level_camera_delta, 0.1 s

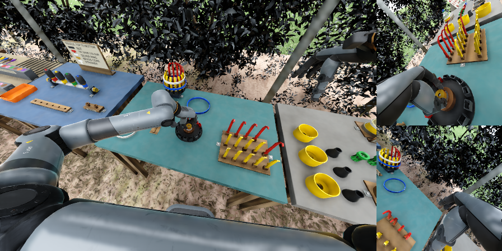R 377 237 346, 0 100 0, 11 0 99, 96, tips 17 -13 122, 29 106 123, 6 107 125, -18 107 121. L 1 515 393, 0 100 0, -88 0 -47, 20, tips 19 -32 123, 25 -68 125, 6 -67 124, -13 -41 60. Base. Camera 617, 0 79 61, 100 0 0

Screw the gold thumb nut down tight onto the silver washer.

R500500499t500500500 L501500498499518500485t501472488i499517495m500514494r500499498 B500500500
